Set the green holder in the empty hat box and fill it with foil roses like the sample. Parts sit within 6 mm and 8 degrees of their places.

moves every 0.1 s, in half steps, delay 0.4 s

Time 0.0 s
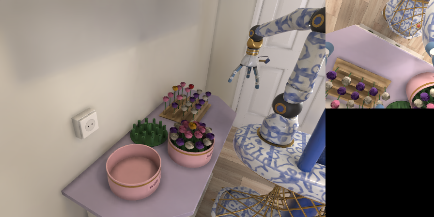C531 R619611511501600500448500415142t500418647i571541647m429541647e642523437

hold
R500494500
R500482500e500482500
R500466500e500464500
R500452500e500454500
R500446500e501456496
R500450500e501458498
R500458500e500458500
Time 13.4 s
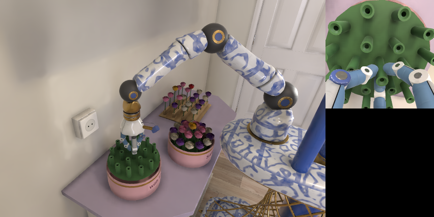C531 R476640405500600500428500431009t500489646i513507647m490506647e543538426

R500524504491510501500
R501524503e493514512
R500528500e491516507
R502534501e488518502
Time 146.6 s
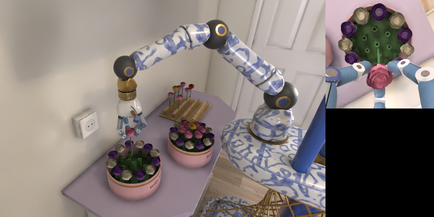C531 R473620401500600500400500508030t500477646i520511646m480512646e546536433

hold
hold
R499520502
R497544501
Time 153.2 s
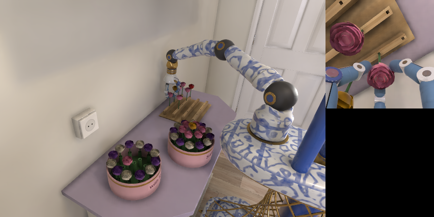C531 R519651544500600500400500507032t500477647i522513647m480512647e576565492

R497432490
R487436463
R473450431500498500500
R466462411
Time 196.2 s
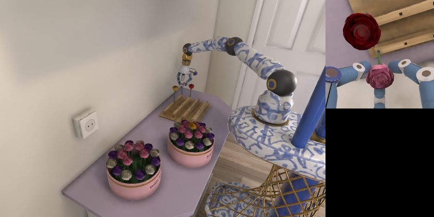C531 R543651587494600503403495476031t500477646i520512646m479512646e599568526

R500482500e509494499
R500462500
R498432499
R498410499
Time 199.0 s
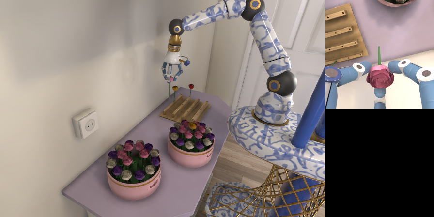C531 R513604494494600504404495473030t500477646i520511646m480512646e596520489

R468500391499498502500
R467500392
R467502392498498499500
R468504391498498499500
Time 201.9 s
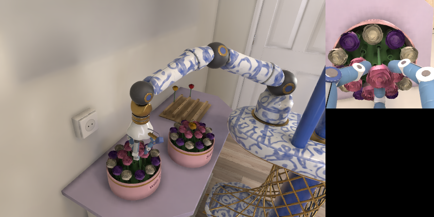C531 R482637395494600503405495468030t500477646i520511646m480511646e551556438

R502506501t500498500i501501500m499501500
Rt500498500i502501500m498501500
Rt500497500i502502500m498501500
Rt500496500i504503500m496502500
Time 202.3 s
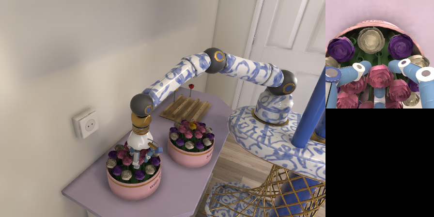C531 R482647395494600503405495468031t500477646i521511647m480512646e549561438

Rt500496500
Rm497502500
R500494500
R500474500t500499500
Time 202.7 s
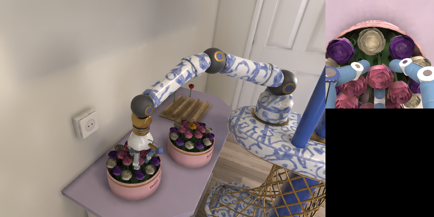C531 R482647395494600503405495468036t500474646i523513647m478513646e549561438

R502454507
R508444533
R516446562
R524454587
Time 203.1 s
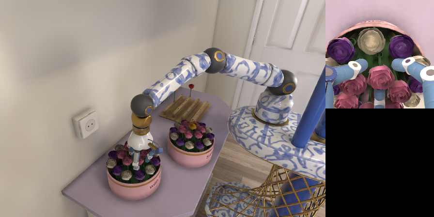C531 R482647395494600503405495468043t500471646i526515647m474514646e549561438

R527464601500498500500e528444582
R527474610
R529480612501496498500
R529484611
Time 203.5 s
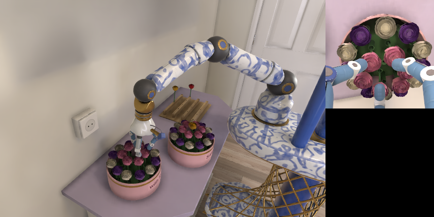C531 R484635404493600503405494468044t500470647i526515647m474515646e552552444

R529486611501498498500
R529488611501498498500
R527490610501496498500e541478564
R529492611e542482562
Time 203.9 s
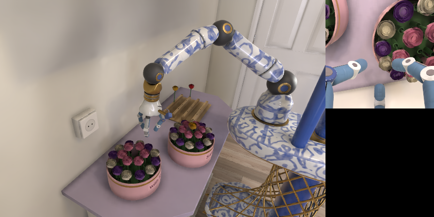C531 R491630427493600503406494466044t500470647i526515647m474515646e559540461

R529492612e544484556
R529494612501498498500e544486552
R529496612503496499500e541490549
R529498612e541494549
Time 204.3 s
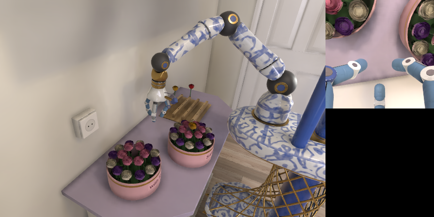C531 R497628450493600503407495464044t500470647i526515647m474515646e568533475

R529500611500498500500
R529500611500498500500
R529500612502496501500
R529502612
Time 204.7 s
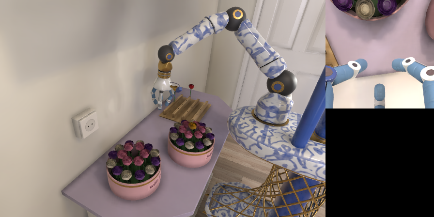C531 R504627474493600503408495462044t500470647i526515647m474515646e578530486

R529504611501498498500
R529506611501498498500
R529506611502498501500e528522543
R529508611502498501500e528528543
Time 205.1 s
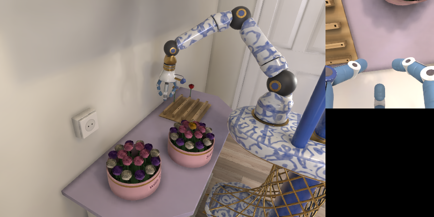C531 R510627497493600503409495460044t500470647i526515647m474515646e587530496

R529510611502496501500e523530539
R527514610e518532537
R529516611503498499500e515538538
R528522608
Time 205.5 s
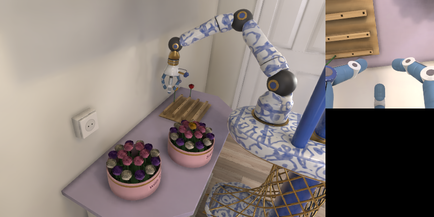C531 R517628520494600503409495459044t500470647i526515647m474515646e593533505

R527528599502498501500
R521532577
R512532550
R505520521
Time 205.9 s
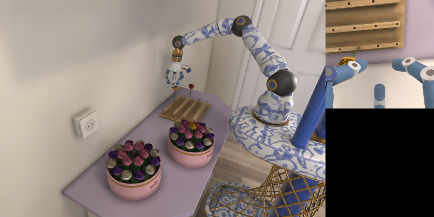C531 R523631544494600503410496457044t500470647i526515647m474515646e597541513

R502506505
hold
hold
R500514500
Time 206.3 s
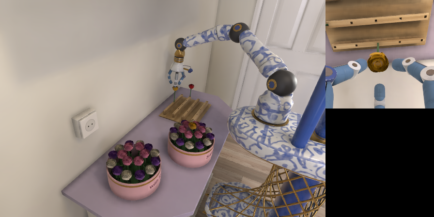C531 R527638558493600503410495456044t500470647i526515647m474515646e598550519

R500530500
R499536502
R500530500t500503500i497499500m502499500
R500520500t500505500i495497500m504498500
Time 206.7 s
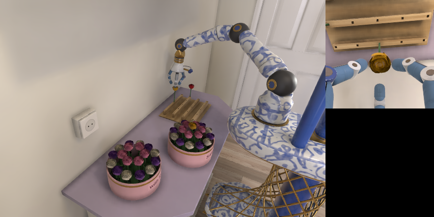C531 R527638558493600504410496456044t500470647i526515647m474515646e598550519

R500510500
R500504500t500505500i495497500m504498500
Rt500505500i496497500m504498500
Rt500499500i499500500m504498500
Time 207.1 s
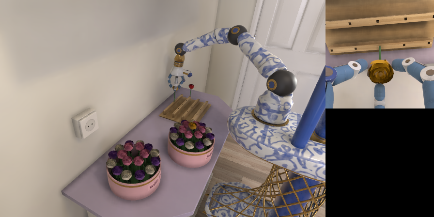C531 R527645558493600504410496456042t500471646i525514647m475514646e597553520

Rt500501500i497498499m501499500
R500496500t500505498i493496497m505497498
R500482500t500505498i495497497m503498498
R500464500i496497498
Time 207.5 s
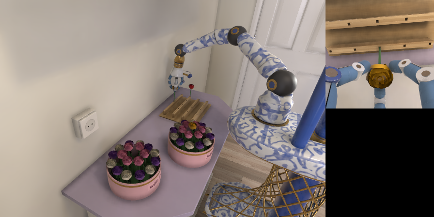C531 R527646558493600504410496456033t500476647i521512647m479513647e597554520

R501444498
R497428490t500503499
R487430463
R477440433e500458474
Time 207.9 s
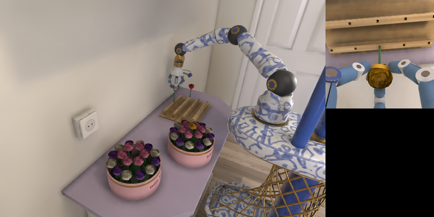C531 R527643559493600504410496456031t500476646i520512646m479512646e597553520

R471452411498498499500e495458470
R468458401e490458466
R466464396i496497499e486462464
R465468394498498499500t500504499i495497498m504498499
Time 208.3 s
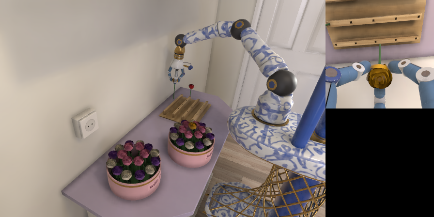C531 R526631555493600504410496456031t500476646i520512646m479512646e599545517

R467470394t500503499i497498499m503498499
R467472394500498500500
R465474394500498500500
R465476394498498499500
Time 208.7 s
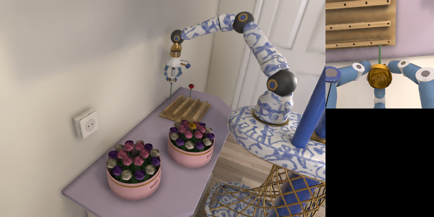C531 R518621533493600504411496455031t500476646i520511646m479512646e597536510

R465476394498498499500e473490466
R465478392
R467480392498498499500
R465480392
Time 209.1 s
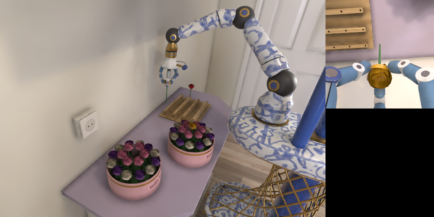C531 R511616510493600504411496454030t500477646i519511646m479512646e592530500

R465482394500498500500
R465484394500498500500
R465484392e460510460
R465486392498498499500
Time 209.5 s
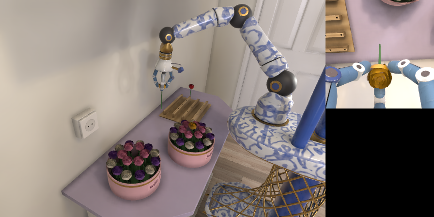C531 R503611488494600503412496453030t500477646i519511646m479512646e586528492

R465488392498496499500
R465490392
R465490392499498502500
R465492392
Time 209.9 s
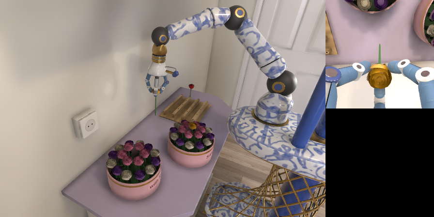C531 R495608465494600504412496452030t500477646i519511646m479512646e577528482

R465496392499498502500
R465500392
R465504392500498500500
R467508392
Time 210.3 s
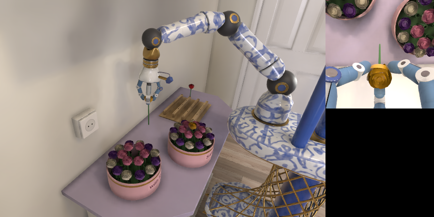C531 R488606442494600503413496450030t500477646i519511646m479512646e567533471

R470522402
R474534419501498503500t500504499i496497499m504497499
R483544450i495497498m504497498
R494546478e490526494
